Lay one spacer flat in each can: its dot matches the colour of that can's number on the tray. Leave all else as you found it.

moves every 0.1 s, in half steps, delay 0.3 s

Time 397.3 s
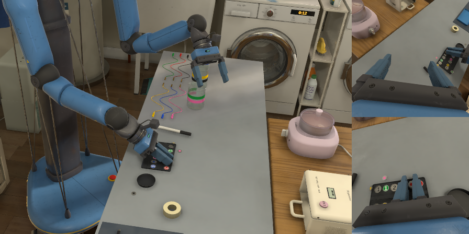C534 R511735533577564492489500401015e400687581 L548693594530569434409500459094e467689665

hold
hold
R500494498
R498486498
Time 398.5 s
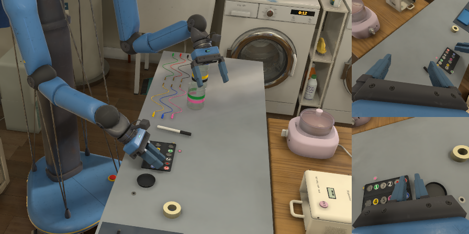C534 R501729518575564484479501402024e397688580 L548693594530569434409500459094e467689665

R451508430500514500500
R460512445500512500500
R474514462500508500500
R488514482500504500500
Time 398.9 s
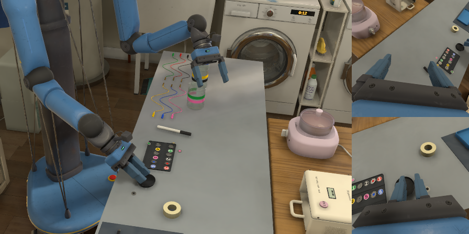C534 R490730501573564475468500405024e395687576 L548693594530569434409500459094e467689665

R496510493
R500504498498502500500
hold
hold
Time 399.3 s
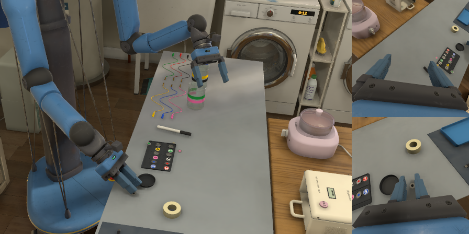C534 R486733495572564473464501407024e395687574 L548693594530569434409500459094e467689665

hold
R500508500
R498516500
R498516500
R500512502
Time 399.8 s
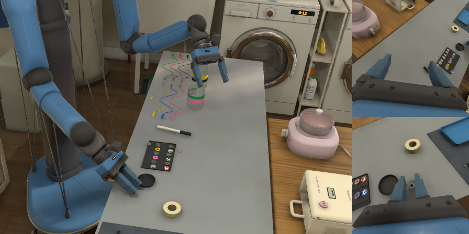C534 R486733495572564472463500407024e395687575 L548693594530569434409500459094e467689665

R500506500
R500502500
hold
R500502500500500502489
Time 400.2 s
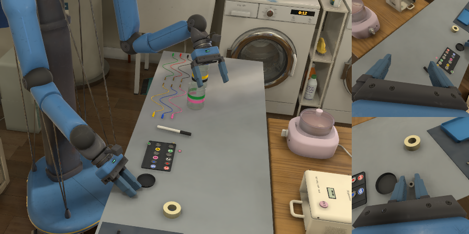C534 R486736495572564472463500407024e395687575 L548693594530569434409500459094e467689665

hold
R500502500500500500500
hold
R500502500
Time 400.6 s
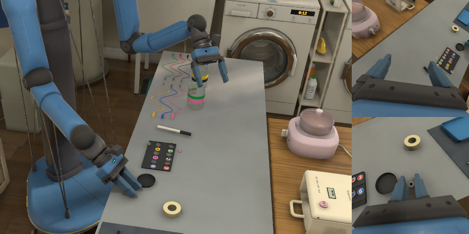C534 R486736495571564472463500407024e395687574 L548693594530569434409500459094e467689665

hold
hold
R500502500500500500497
hold
hold
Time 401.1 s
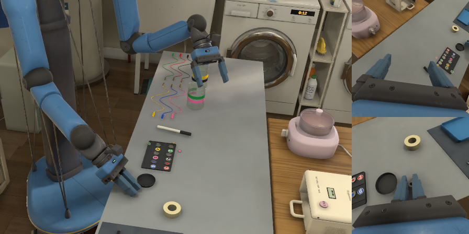C534 R486736495572564472463500407015e395687575 L548693594530569434409500459094e467689665

R500494502
R504484507
R513476522500496500500
R520474541500494500500
R533478561500492500500
R542482575500488500500
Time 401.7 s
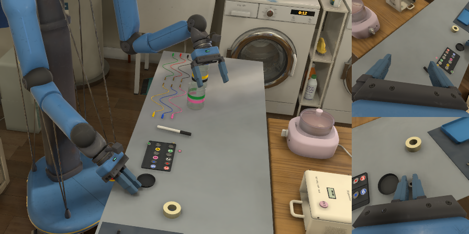C534 R487734497572564472464500407015e395687575 L548693594530569434409500459094e467690665

R545486583500488500500
R543494583500488500500
R543496583500488500500
R545498585502488500500
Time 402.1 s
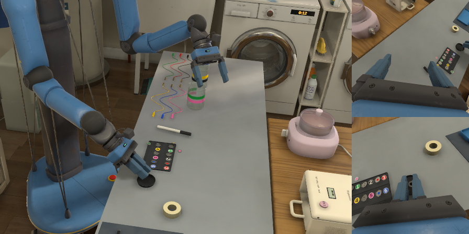C534 R496729514573564478471500404015e394688581 L548693594530569434409500459094e467689665

R544504585502488500500
R543506581500488500500
R536512568500490500500
R527516552500492500500
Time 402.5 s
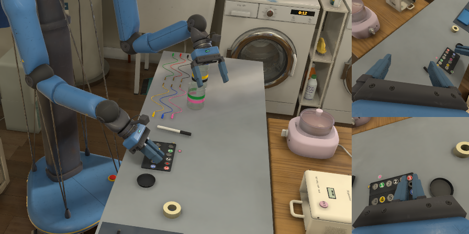C534 R505729530575564484479500402015e394689584 L548693594530569434409500459094e467689665

R514518530
R507518513
R503514505502498500500
R500506502
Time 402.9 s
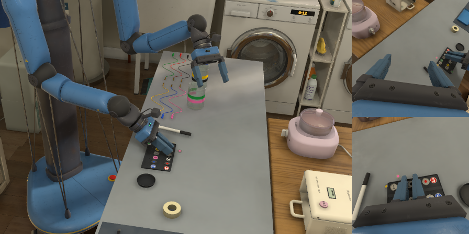C534 R512732544576564489486499401015e396689586 L548693594530569434409500459094e467689665

hold
hold
R500500500
hold
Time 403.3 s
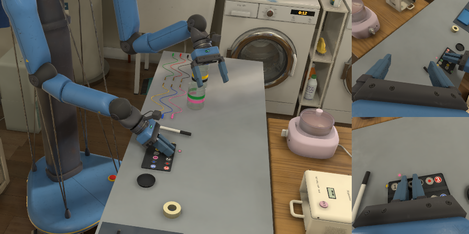C534 R512735545576564490487500401015e396689586 L548693594530569434409500459094e467689665

R500500500500500500509
hold
hold
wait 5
R500498500
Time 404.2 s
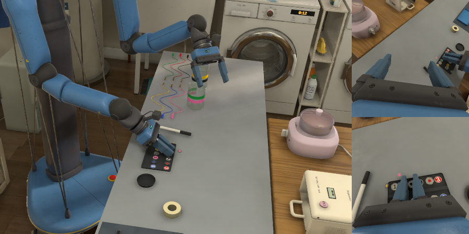C534 R512735545576564490487500401023e397689586 L548693594530569434409500459094e467689665

R500492500
R500484502
R507478507500494500500
R517474513500488500500
R528482519500482498500
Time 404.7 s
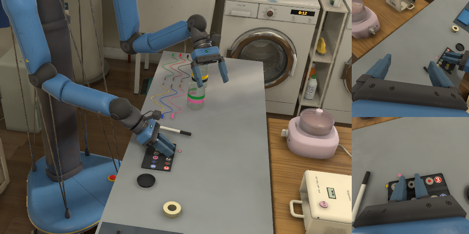C534 R512733545576564490486500401024e396689586 L548693594530569434409500459094e467689665

R536498525500476498500
R531508524500478500500
R524512520500484500500
R515512511500490498500
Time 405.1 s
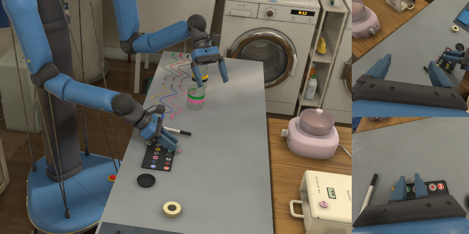C534 R516729547577564496495500400024e399688585 L548693594530569434409500459094e467689665

R505512505
R500506502500498500500
hold
hold
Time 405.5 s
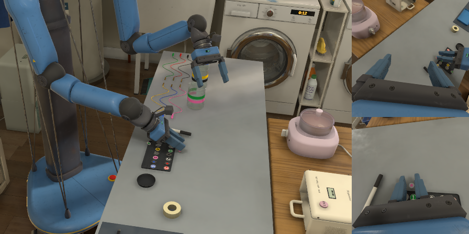C534 R522732552577563506508500400024e405686582 L548693594530569434409500459094e467689665

hold
R500508500
R500516500
R500516500
R500512500
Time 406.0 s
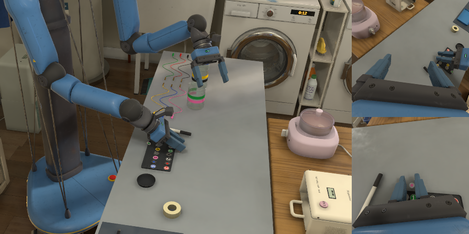C534 R522733552577564507509500400024e405686582 L548693594530569434409500459094e467689665

R500506500
hold
hold
R500502500500500500489
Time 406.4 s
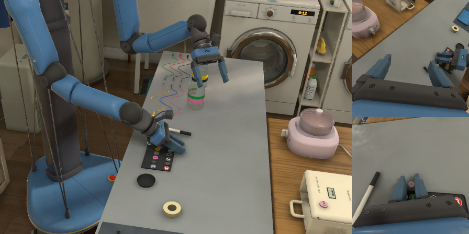C534 R522736552577564507509500400024e406686582 L548693594530569434409500459094e467689665

hold
hold
hold
hold
hold
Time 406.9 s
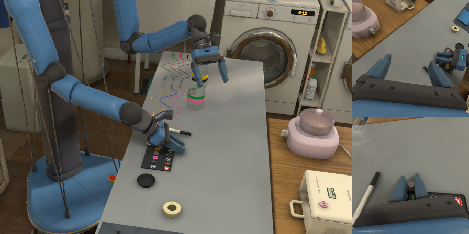C534 R522736552577563507509500400018e406686582 L548693594530569434409500459094e467689665

R498494500500500502497
R496484499
R483472495500502500500
R464466491
R440474484498502502500
